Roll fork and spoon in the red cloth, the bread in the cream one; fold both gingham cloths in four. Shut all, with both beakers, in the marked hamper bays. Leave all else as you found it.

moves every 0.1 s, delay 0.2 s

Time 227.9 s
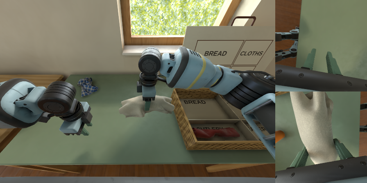C545 R511594324500600500502500400068e584552303 L446607296500600500499500600030e372553273 E500545

hold
R506500501501500500500
R513500503
R521500504501500501500
R525500505501500500500
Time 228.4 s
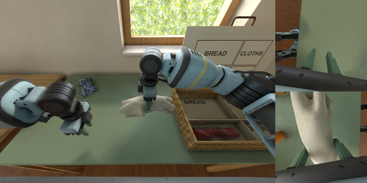C545 R512594325500600501501501400068e585552303 L446607296500600500499500600030e373553273 E500545

R527500505501500500500
R527500505502500500500e524497491
R527500506
R526499505501500500500
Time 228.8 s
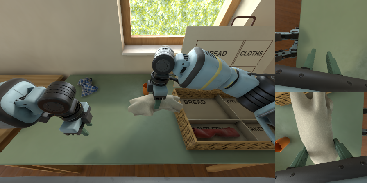C545 R523594327500600502502502400068e594552300 L446607296500600500499500600030e372553273 E500545

R527500505501500500500
R527500505502500500500
R527500506
R527499505501500500500
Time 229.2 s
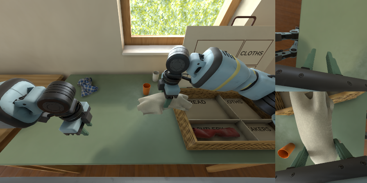C545 R535594329500600504501504400068e604552296 L446607296500600500499500600030e372553273 E500545

R527500505501500499500
R527500505502500499500
R526500505502500500500
R526500505e518497486
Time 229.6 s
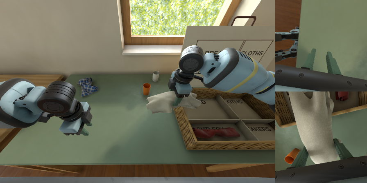C545 R546594332500600507502507400068e612552290 L446607296500600500499500600030e372553273 E500545

R527500506501500500500
R527499506502500500500
R527499506
R527500505501501500500
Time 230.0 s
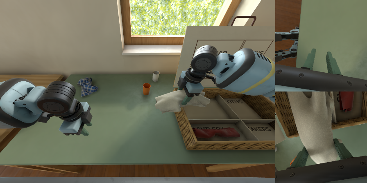C545 R558594334500600509502509400068e619552285 L446606296500600500499500600030e372553273 E500545

R527500505502501500500
R526500505
R526500505501500500500
R527500506501500500508
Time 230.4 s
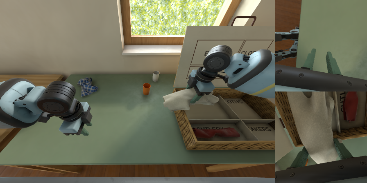C545 R570594337500599511501511401067e625552279 L446606296500600500499500600030e372553273 E500545

R527500506502500500500
R527500505
R527499505502500500500e509496488
R527500506
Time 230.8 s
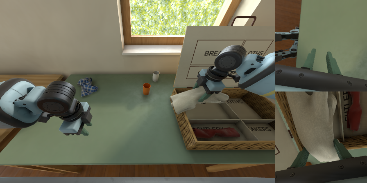C545 R581594339499599513501513401066e630552273 L446606296500600500499500600030e372553273 E500545

R526502506
R525505506501500499500
R523509508
R522512508
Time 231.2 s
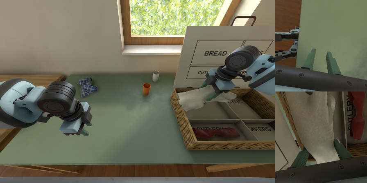C545 R593595342499599515501515401066e634551269 L446607296500600500499500600030e372553273 E500545

R519516507
R515518506
R508522505
R502524504
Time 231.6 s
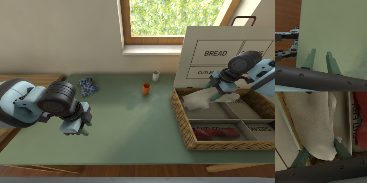C545 R601600345500599515501515401066e635553267 L446607296500600500499500600030e372553273 E500545

R499521503
R500516502
R500508501
hold
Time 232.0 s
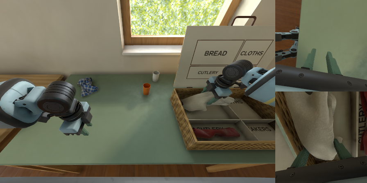C545 R603610347500599515501515401066e634557267 L446607296500600500499500600030e372553273 E500545

hold
R500499500500500501500
hold
hold
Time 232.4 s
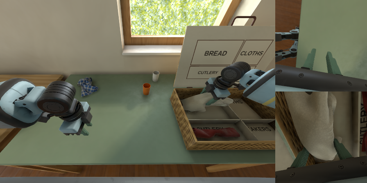C545 R603612347500599515501515401066e634557267 L446606296500600500499500600030e372553273 E500545

R500500500
hold
R500501500
R501503500
R501506501
R502508502
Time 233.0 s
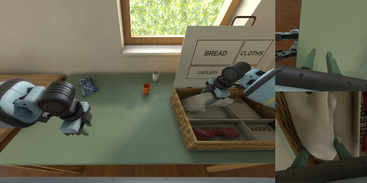C545 R603612347499599515501515401066e634557267 L446607296500600500499500600030e372553273 E500545

R502510502e499500502
R501510502
R501509502
R502510502
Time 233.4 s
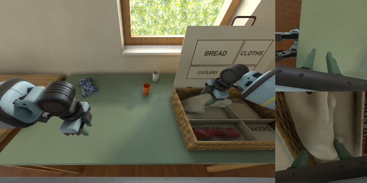C545 R604615347499599515501515401066e634558267 L446607296500600500499500600030e372553273 E500545

R502510501
R501509498
R500508495
R500508493
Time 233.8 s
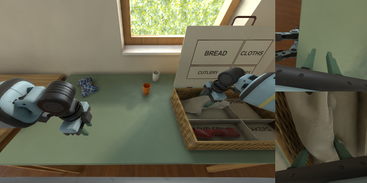C545 R604620348499599515501515401066e633559268 L446606296500600500499500600030e372553273 E500545

R500508492
R500508492499500500500
R500507492
R500506492
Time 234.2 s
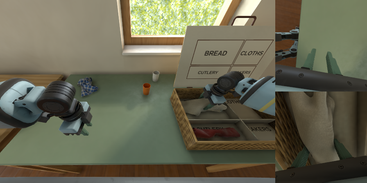C545 R605623346499599516501516401066e634560266 L446606296500600500499500600030e372553273 E500545

R500506491
R500506490
R500505491
R500504493
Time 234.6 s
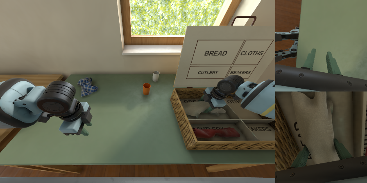C545 R605626342499599515501515401066e636561263 L446606296500600500499500600030e372553273 E500545

R500503496
hold
hold
hold
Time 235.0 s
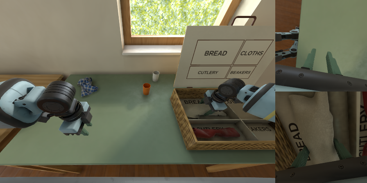C545 R605628339499599515501515401066e637561261 L446606296500600500499500600030e372553273 E500545

R500500500
R500501499
R500502498
R500502498
R500503498
R501503498
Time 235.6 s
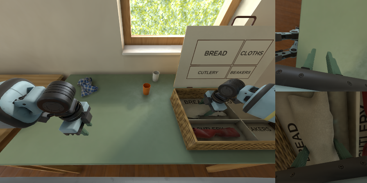C545 R605629339499599515501515401066e637561261 L446606296500600500499500600030e372553273 E500545

R501503497
R500503497500499499500
R500504497
R500499501500500500500
